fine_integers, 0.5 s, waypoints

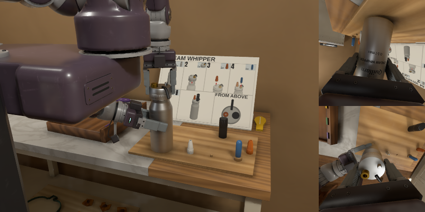R 389 -148 219, 0 0 -100, 38 -93 0, 69. L 390 -146 108, 47 -82 -33, 86 50 0, 76. Base. Camera -362 -435 447, 88 34 -33, 35 -94 -2
38925,-14799,21916,30812,6028,67,6938,38996,-14649,10771,9822,17113,-7009,7560,0,0,0

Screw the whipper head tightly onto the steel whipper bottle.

38901,-14696,21826,30815,6071,45,8438,39025,-14671,10784,9826,17146,-6977,6558,3,1,1
